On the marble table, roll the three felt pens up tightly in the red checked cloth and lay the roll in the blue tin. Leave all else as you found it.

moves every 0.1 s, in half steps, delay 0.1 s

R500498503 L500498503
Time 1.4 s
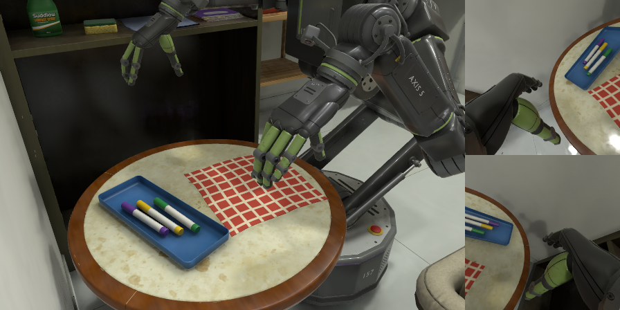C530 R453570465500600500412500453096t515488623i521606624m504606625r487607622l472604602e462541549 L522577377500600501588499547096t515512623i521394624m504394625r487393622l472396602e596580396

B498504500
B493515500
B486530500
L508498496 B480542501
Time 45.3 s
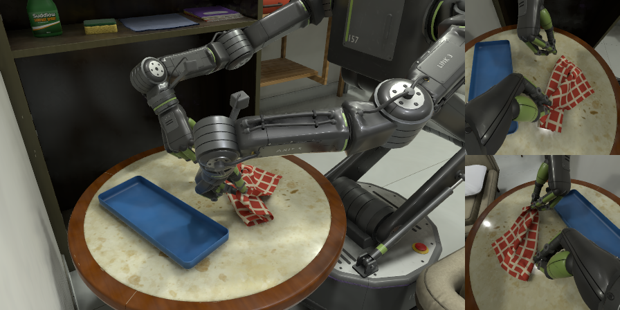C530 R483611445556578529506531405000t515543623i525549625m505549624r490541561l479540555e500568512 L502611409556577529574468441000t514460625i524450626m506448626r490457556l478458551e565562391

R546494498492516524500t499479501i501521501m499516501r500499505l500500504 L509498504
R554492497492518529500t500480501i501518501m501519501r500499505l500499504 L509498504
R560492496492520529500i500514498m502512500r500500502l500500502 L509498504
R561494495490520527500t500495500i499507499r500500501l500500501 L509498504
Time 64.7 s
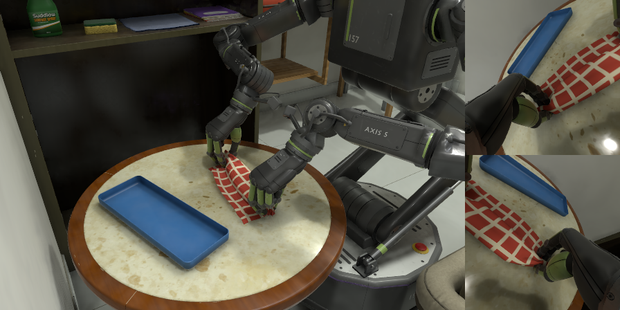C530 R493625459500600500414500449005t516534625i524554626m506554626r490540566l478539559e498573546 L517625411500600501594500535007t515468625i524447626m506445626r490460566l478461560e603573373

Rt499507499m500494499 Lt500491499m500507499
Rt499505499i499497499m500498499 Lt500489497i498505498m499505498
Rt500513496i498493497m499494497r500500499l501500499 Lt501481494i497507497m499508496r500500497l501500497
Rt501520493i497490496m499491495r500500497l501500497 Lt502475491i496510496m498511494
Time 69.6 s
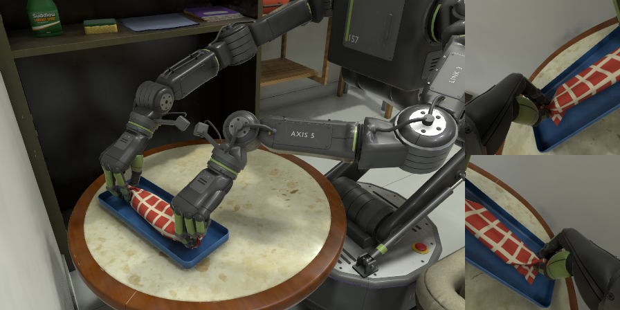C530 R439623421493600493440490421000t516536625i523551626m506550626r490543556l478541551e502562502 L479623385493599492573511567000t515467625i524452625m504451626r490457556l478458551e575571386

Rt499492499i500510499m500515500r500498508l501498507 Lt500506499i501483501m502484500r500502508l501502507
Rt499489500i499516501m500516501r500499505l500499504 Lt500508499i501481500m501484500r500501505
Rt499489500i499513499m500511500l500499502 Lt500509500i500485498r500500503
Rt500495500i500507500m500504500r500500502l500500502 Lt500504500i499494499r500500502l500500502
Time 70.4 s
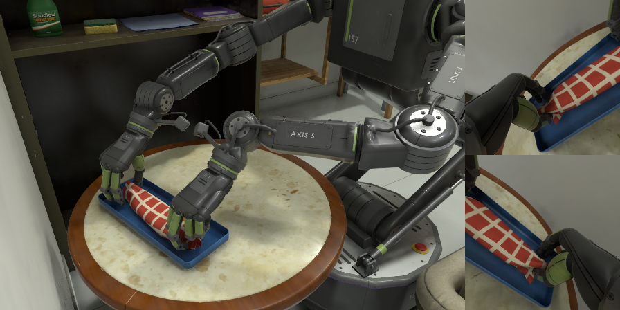C530 R439623421493600493440490421029t515525624i524569625m506569625r490541564l478540558e502562502 L479623385493599492573510567029t515475624i523431625m506431625r490460565l478461559e576571386

R501440513l500500501 L512438501m500498500
R502436518501500498500m500501500e475470534 L519436501501500498500e511472478
R501436540505500496500 L538436505505500496500e521472471
R501434560506500495500 L560436506506500495500e536474464
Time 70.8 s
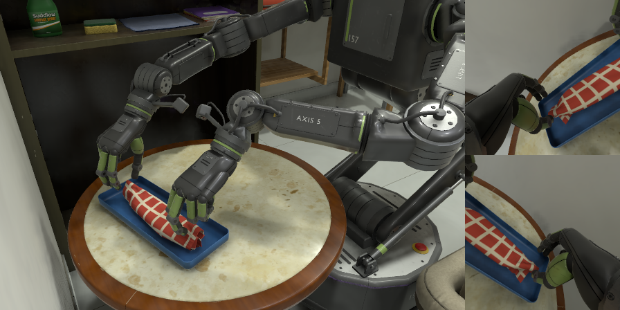C530 R439612423493600493439490421038t515521624i524573625m506573625r490541566l478540559e497558509 L481611385493599493573510567038t515480624i523427625m506427625r490460566l479461560e577567382

R502436576507500493500 L573438508507500493500
R503442574507500493500 L572442510507500493500
R501454560505500494500 L560454509506500492500
R503468544505500494500 L545466506505500494500
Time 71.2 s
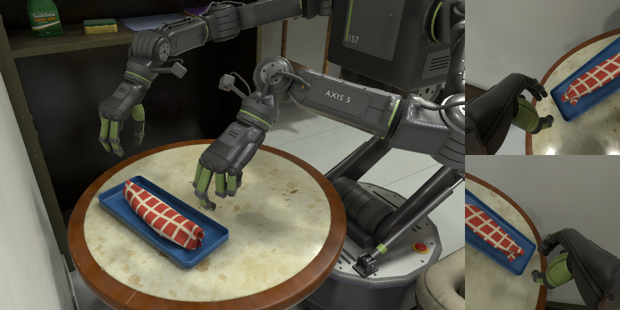C530 R439599438497600498439497421038t515520624i524573625m506573625r490541566l478540559e491552524 L495598387497600498574504568038t515480624i523427625m506427625r490460566l479461560e586562375

R502482524 L525482503
hold
hold
hold
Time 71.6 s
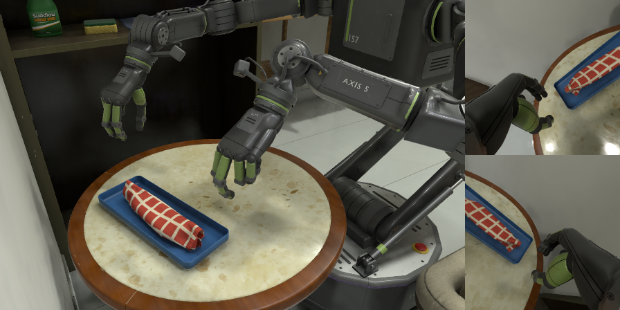C530 R439594444500600500439500421038t515520624i524573625m506573625r490541566l478540559e490550529 L501594387500600500574501568038t515480624i523427625m506427625r490460566l479461560e589560373

hold
hold
hold
hold
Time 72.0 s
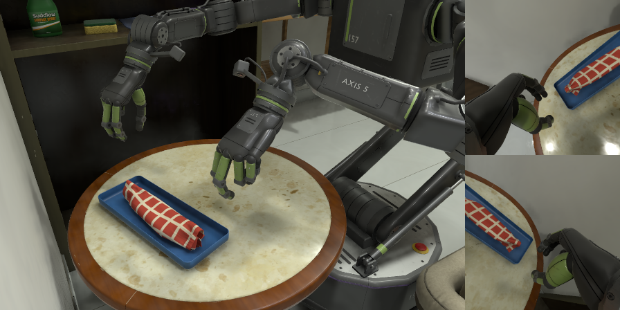C530 R439594444500600500439500421038t515520624i524573625m506573625r490541566l478540559e490550529 L501594387500600500574500568038t515480624i523427625m506427625r490460566l479461560e589560373

hold
hold
hold
hold
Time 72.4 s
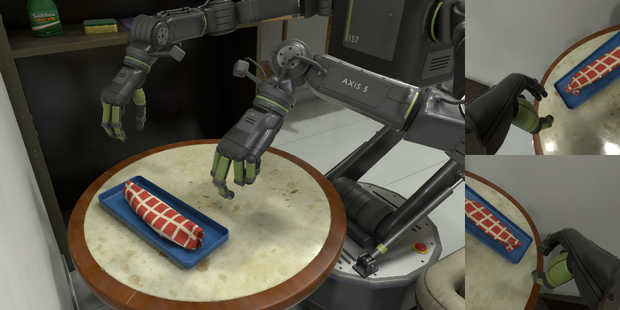C530 R439594444500600500439500421038t515520624i524573625m506573625r490541566l478540559e490550529 L501594387500600500574500568038t515480624i523427625m506427625r490460566l479461560e589560373

done
